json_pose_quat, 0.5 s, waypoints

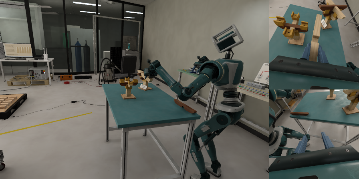R 373 -155 1049, -4 82 -58, 100 6 0, 50. L 447 512 1033, 69 -36 -63, -46 -89 0, 24. Base. Camera -472 1461 1325, 72 -63 -30, -65 -76 5
{"right": {"position": [0.373, -0.155, 1.049], "rotation": [0.333, -0.609, -0.646, -0.317], "gripper": 0.050}, "left": {"position": [0.447, 0.512, 1.033], "rotation": [0.103, 0.876, -0.216, 0.420], "gripper": 0.024}, "base": [0.000, 0.000, 0.000]}

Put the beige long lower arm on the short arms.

{"left": {"position": [0.572, 0.560, 1.025], "rotation": [0.089, 0.879, -0.193, 0.426], "gripper": 0.000}}
